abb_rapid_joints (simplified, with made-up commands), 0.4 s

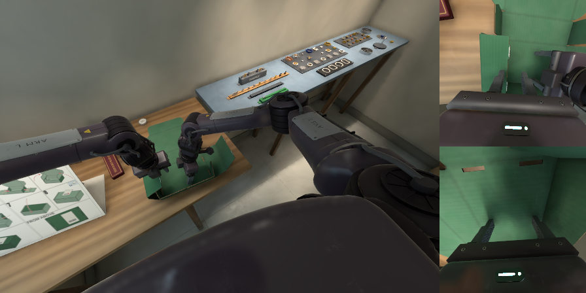R joints 69 23 -98 79 -57 -7 51, 475 -25 17, 0 26 -97, -100 -1 0, 83. L joints 92 25 -112 101 -62 -11 -15, 469 64 113, 18 -6 -98, 1 -100 6, 36. Torso joints 796. Base. Camera 116 -30 696, 52 -23 -82, -41 -91 0
T_ROB_R: MoveAbsJ [68.6,23.1,-98.4,78.9,-57.3,-6.9,51.4], v10, fine, tool0;
T_ROB_R: g_MoveTo 83.4;
T_ROB_L: MoveAbsJ [91.9,25.5,-112.5,101.3,-62.2,-11.5,-15.0], v10, fine, tool0;
T_ROB_L: g_MoveTo 36.4;
Set_torso [796.3];
Set_base [0.0,0.0,0.0];

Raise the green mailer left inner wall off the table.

T_ROB_R: MoveAbsJ [67.5,22.4,-99.1,77.0,-55.9,-6.8,50.3], v20, fine, tool0;
T_ROB_R: g_MoveTo 83.7;
T_ROB_L: MoveAbsJ [96.8,32.9,-110.5,107.0,-65.7,-8.1,-16.4], v150, fine, tool0;
T_ROB_L: g_MoveTo 36.3;
Set_torso [795.2];
Set_base [0.0,0.1,0.0];
